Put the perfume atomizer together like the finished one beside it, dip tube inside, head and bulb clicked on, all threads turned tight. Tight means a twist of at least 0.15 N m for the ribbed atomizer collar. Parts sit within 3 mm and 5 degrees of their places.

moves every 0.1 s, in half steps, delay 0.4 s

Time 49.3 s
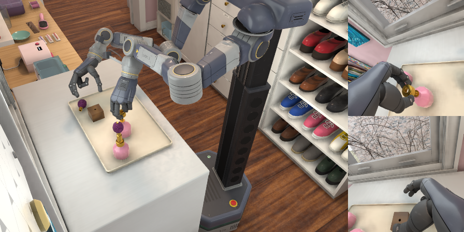C545 R429703488529563428407500463074t515502624i524591626m506591625r490540566l479539560e507702555 L464702459500600500535500594021t516471624i524436626m506434625r490457556l478458551e519637422

R570498499494498498500
R580514484492500497500
R581530468491500496500
R574544453491500496500
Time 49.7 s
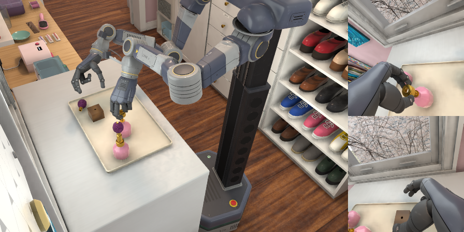C545 R435700489529563428407500462074t515502624i524591626m506591625r490540566l479539560e511704557 L464702459500600500535500594021t516471624i524436626m506434625r490457556l478458551e519637422

R563552441492500497500
R553558434495500497500
R545558432
R534552438
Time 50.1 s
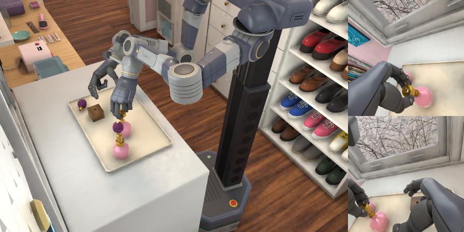C545 R452706482530557424407500463074t515502624i524591626m506591625r490540566l479539560e525709563 L464702459500600500535500594021t516471624i524436626m506434625r490457556l478458551e519637422

R524544446 Lt501481494i499510497m500509497
R518532459
R513520473
R509510487
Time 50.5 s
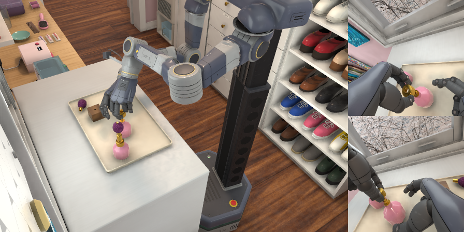C545 R461718467531555423407500462074t515502624i524591626m506591625r490540566l479539560e529710565 L464702459500600500535500594021t516471624i524436626m506434625r490457556l478458551e519637422

R504504498
R502500501
hold
hold
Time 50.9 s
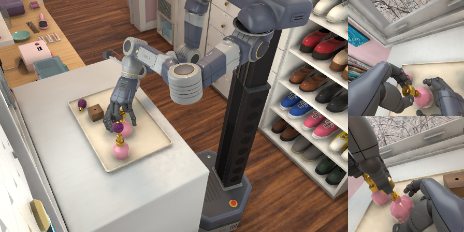C545 R464723460531555423407500463074t515502624i524591626m506591625r490540566l479539560e529710563 L464702459500600500535500594021t515471624i524436625m506434625r490457556l478458551e519637422

Rt500506500i500496500m500495500
hold
Ri500496500m500495500
Rt500505500i500496500m500495500
Rt500505500i500496500m500495500
